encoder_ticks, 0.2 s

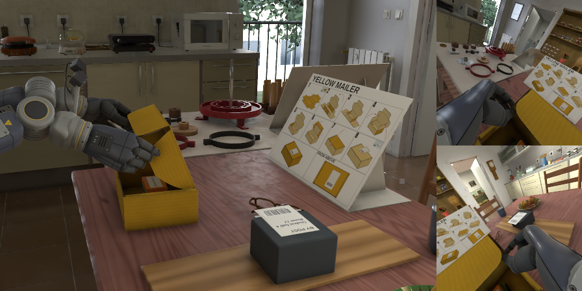R joints -14 7 -7 98 -43 -51 118, 583 -129 920, 79 37 -48, 43 -90 1, 0, tips 18 39 123, 18 54 124, 7 45 63, -10 43 56, -22 42 51. L joints -44 12 29 94 -37 -45 103, 602 100 921, 73 -46 -50, -53 -85 -1, 0, tips 16 -41 123, 21 -56 125, 4 -54 124, -12 -53 121, -28 -54 109. Torso joints 591. Base. Camera 351 -1020 1219, 38 88 -30, 92 -39 1
1893,2126,1968,3161,1553,1466,3392,0,18,39,123,18,54,124,7,45,63,-10,43,56,-22,42,51,1547,2186,2376,3123,1629,1541,3221,0,16,-41,123,21,-56,125,4,-54,124,-12,-53,121,-28,-54,109,591,0,0,2048

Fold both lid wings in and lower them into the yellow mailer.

1889,2084,1964,3135,1530,1508,3436,0,18,63,112,21,31,113,7,45,63,-11,44,55,-21,41,51,1527,2139,2370,3118,1608,1564,3280,0,18,-64,112,20,-42,119,4,-52,123,-12,-52,120,-28,-55,109,591,0,0,2048
